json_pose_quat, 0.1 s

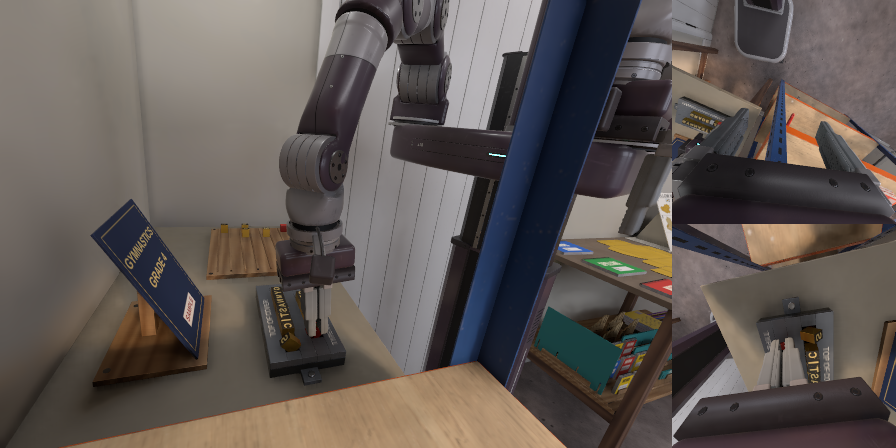R 451 14 901, -10 2 -99, 95 -30 -10, 6. L 269 209 1111, 0 0 -100, 0 100 0, 94. Base. Camera 672 307 1166, -60 -74 -30, -79 60 11
{"right": {"position": [0.451, 0.014, 0.901], "rotation": [0.038, -0.806, -0.589, 0.034], "gripper": 0.006}, "left": {"position": [0.269, 0.209, 1.111], "rotation": [0.002, 0.000, 1.000, 0.000], "gripper": 0.094}, "base": [0.000, 0.000, 0.000]}

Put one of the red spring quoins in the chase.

{"right": {"position": [0.451, 0.015, 0.909], "rotation": [0.037, -0.805, -0.591, 0.034], "gripper": 0.008}, "left": {"rotation": [0.002, 0.000, 1.000, 0.001]}}
